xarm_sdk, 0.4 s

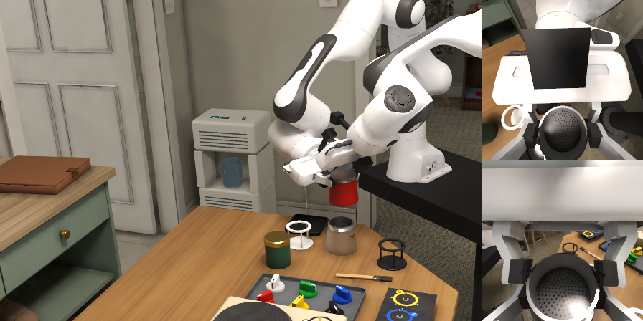R 574 -48 145, -5 98 -21, 100 5 0, 65. L 574 -43 187, 2 -69 -72, -100 -2 -1, 56. Camera 1516 1182 789, -44 -82 -35, -87 50 -7
right.set_servo_cartesian([574.1, -48.3, 145.0, 179.7, -78.0, 93.3])
right.set_gripper_position(689)
left.set_servo_cartesian([573.9, -42.6, 186.5, -179.4, -43.6, -89.2])
left.set_gripper_position(592)

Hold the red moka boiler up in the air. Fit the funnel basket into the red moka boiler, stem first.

right.set_servo_cartesian([574.2, -48.4, 145.3, 180.2, -78.1, 92.9])
right.set_gripper_position(583)
left.set_servo_cartesian([574.8, -41.9, 178.3, -179.6, -44.0, -93.9])
left.set_gripper_position(486)
